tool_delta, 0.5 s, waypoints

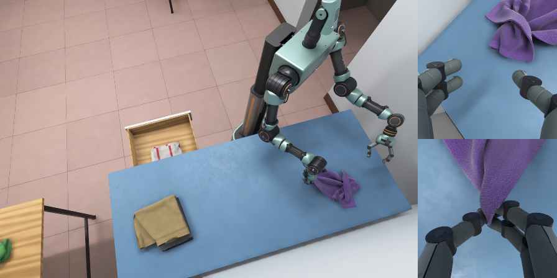R 554 1425 350, 8 99 -8, 14 -9 -99, 0, tips 0 -5 146, 12 8 146, -12 6 147. L 935 1308 443, -16 74 -65, -82 27 51, 60, tips 0 39 146, 12 -38 147, -12 -38 146. Base. Camera 2301, -3 91 40, 100 4 0

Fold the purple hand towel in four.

R440502500500498500500t500528482i500479490m500479489 L500500500500500500501t500500500i500500500m500500500 B500500500
